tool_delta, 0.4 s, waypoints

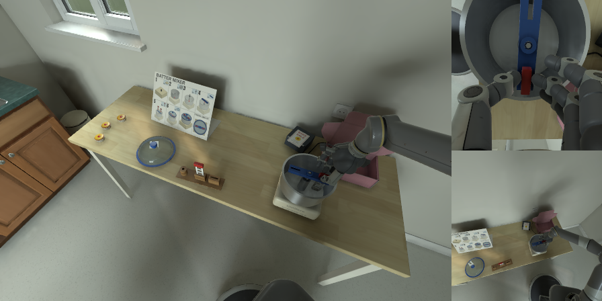R 394 676 430, -15 98 12, 37 -6 93, 16, tips 0 -21 177, 30 35 178, 0 18 175, -30 35 178. Base. Head 48 51. Camera 908, 0 78 63, 100 0 0

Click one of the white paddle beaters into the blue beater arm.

R511477478505487499527t500486499i500503500m500514503r500504500
